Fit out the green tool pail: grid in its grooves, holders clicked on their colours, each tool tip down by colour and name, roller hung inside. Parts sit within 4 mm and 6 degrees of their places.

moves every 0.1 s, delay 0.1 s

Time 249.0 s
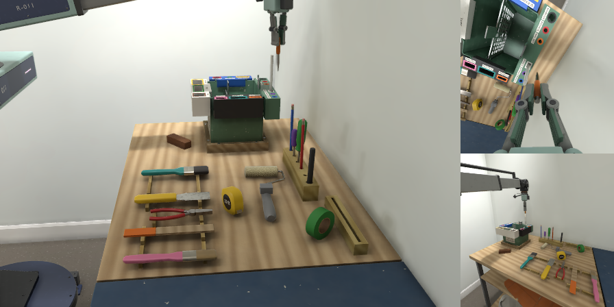C522 R535557603503600499582498557010e509504599

R483524540
R490523524501500502500
R495519511
R499512502
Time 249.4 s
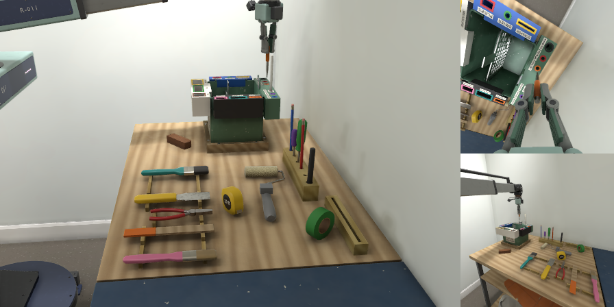C522 R530565614500600500582500558010e506511608

hold
hold
hold
R500504500
R500510500
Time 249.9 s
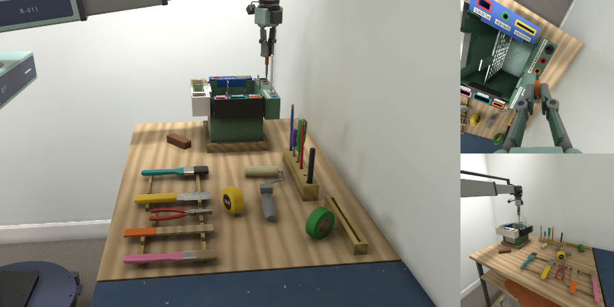C522 R530566613500600500582500558010e506512608

R500515500
R500519500
R500523500
R500527500
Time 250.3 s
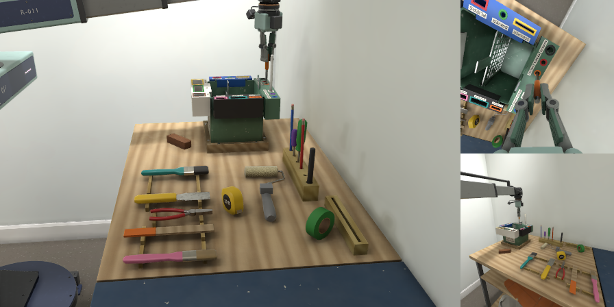C522 R530572613500600500582500558010e506518608

R500525500
R500520500
R500512500
R500506500
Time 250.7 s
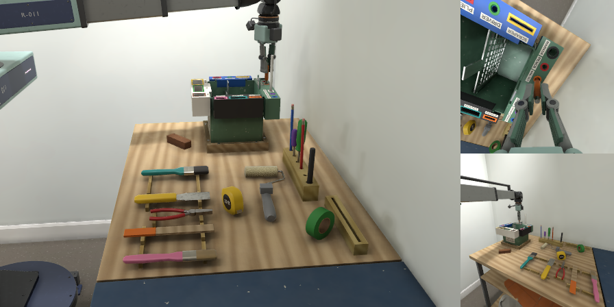C522 R530579613500600500582500558010e506524608

hold
hold
R500500500500500500511
hold
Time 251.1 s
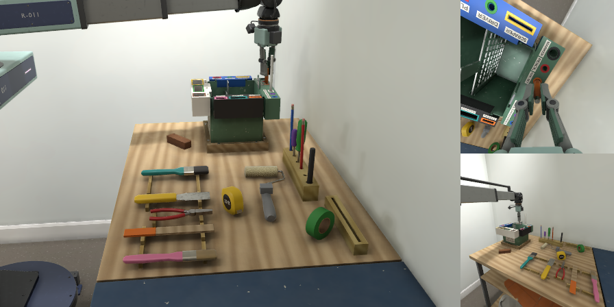C522 R530581613500600500582500558010e506525608

hold
hold
R500496500
R500490500
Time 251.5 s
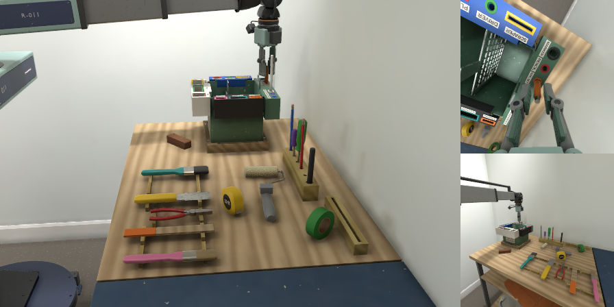C522 R530581613500600500582500558021e506525608

R501481500
R504473498
R513473492
R527482482499500499500
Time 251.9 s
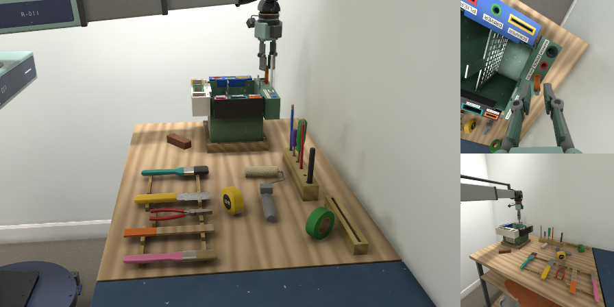C522 R531575613500600500582500558021e507520608

R538493470
R542501459
R534506448
R519510439
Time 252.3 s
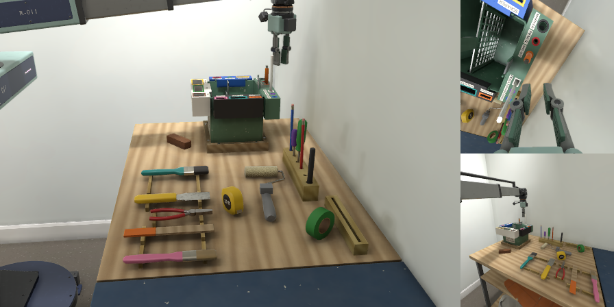C522 R544571602501600499582500558021e520517596

R505513434499500500503
R496513432499500499500
R494513433
R493513435499500499500
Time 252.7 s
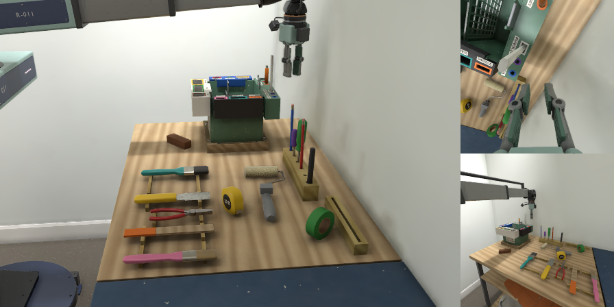C522 R546576579501600499582500558024e520521575

R494513441
R495512449
R496512463499500500500
R498513478
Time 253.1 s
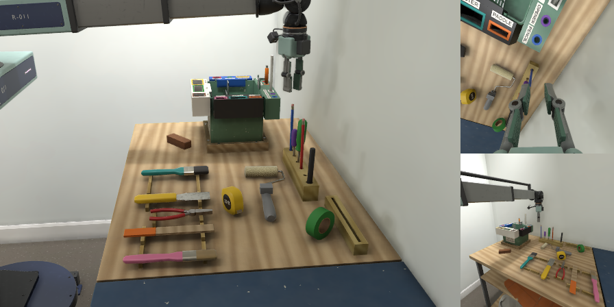C522 R544580558501600498582500558024e518525559

R499512491
hold
hold
R500500500
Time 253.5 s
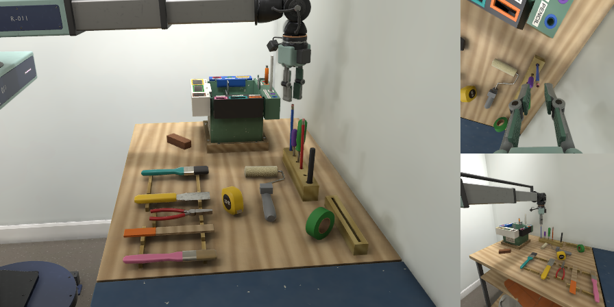C522 R544584554502600498582500558024e518528557

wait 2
R500507500
R501515500
R501525500
R502530499
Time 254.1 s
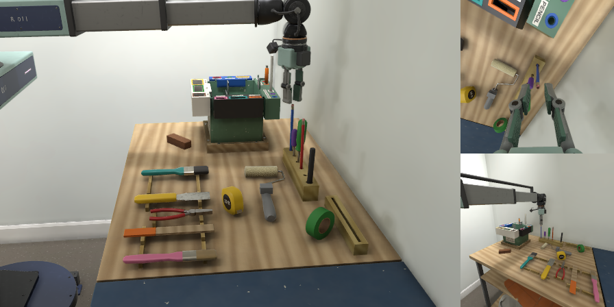C522 R544587554501600497582500558024e518532557

R501527499
R501522499
R500513500
R500505500500500500476
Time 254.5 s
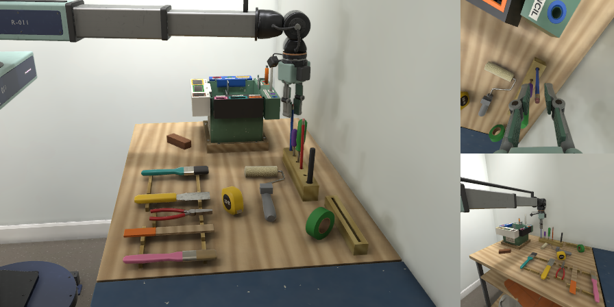C522 R544596554501600497582500558024e518539556

R500501500
hold
hold
R500499500
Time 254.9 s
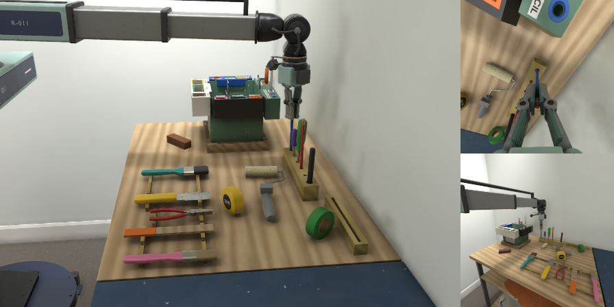C522 R544597554501600497582500558005e519539556

R500492500
R500483501
R499472501
R498463503
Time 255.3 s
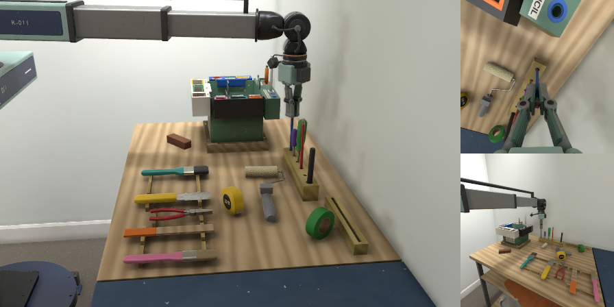C522 R544593554501600497582500558005e518535557

R496455508501500500500
R494448515
R491441522
R489436527
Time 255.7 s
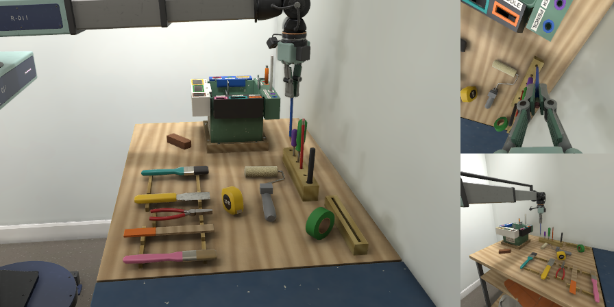C522 R543577558502600498582500558005e516519560

R485436532501500501500
R483442537
R482457540
R483473538501500501500
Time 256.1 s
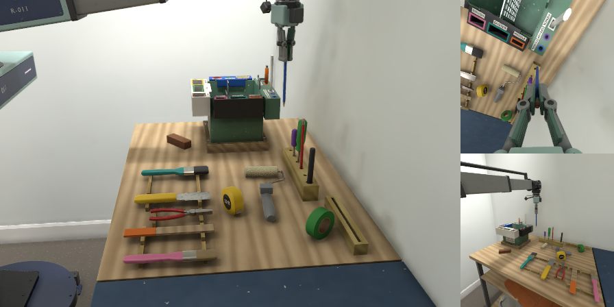C522 R538557568501600499582500558005e513504568

R489492527
R494507513
R499510504
hold
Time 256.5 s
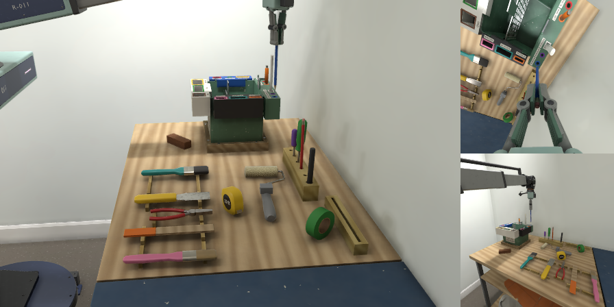C522 R534552578500600500582500558005e509500577

R500502500
hold
hold
R500504500
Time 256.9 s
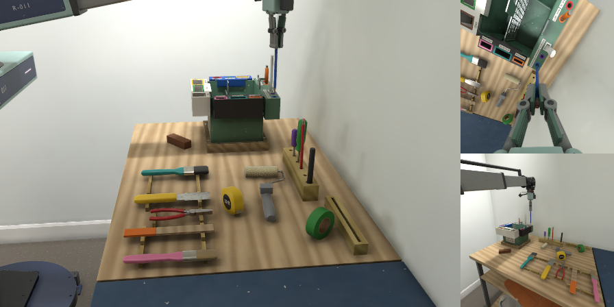C522 R534553578500600500582500558005e509500577

R501508500
R501513500
R501515500
R500519500
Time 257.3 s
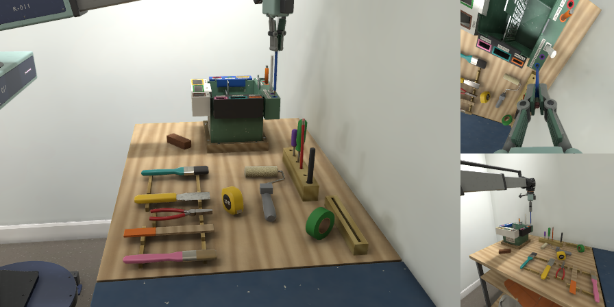C522 R534555578500600500582500558005e509503577

R500523500
R500526500
R500526500
R500522500
